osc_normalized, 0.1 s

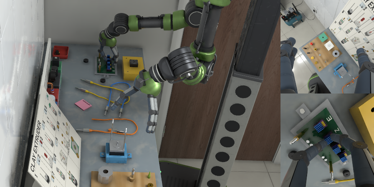R 520 -191 36, -5 -4 -100, -97 23 3, 19, tips 0 -7 146, 12 15 146, -12 44 147. L 245 584 364, 24 51 -83, 91 -42 0, 126, tips 0 75 145, 12 -74 147, -12 -74 147. Base. Camera 91 1661 1281, 10 -79 -60, -97 -21 12

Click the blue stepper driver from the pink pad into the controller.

[0.003, -0.001, 0.024, 0.000, 0.000, 0.000, 0.92, 0.000, 0.000, 0.000, 0.000, 0.000, 0.000, 0.000, 0.000, 0.000, 0.005, -0.001, -0.001, 0.000, 0.000, 0.000, -1.00, 0.000, 0.000, 0.000, 0.000, 0.000, 0.000, 0.000, 0.000, 0.000, 0.000, 0.000, 0.000]
